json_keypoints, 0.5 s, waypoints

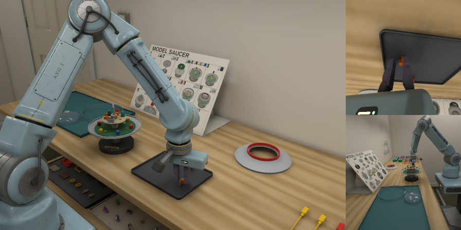R 419 -177 30, 0 0 -100, -34 94 0, 17. Base. Camera -133 -666 552, 67 62 -41, 68 -74 0
{"arm": {"points": [419.1, -176.9, 150.3, 425.6, -194.8, 30.4, 413.1, -160.0, 30.3]}, "base": [0.0, 0.0, 0.000]}

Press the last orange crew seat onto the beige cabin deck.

{"arm": {"points": [412.8, -178.8, 170.2, 426.0, -196.6, 50.4, 411.7, -157.2, 50.3]}}
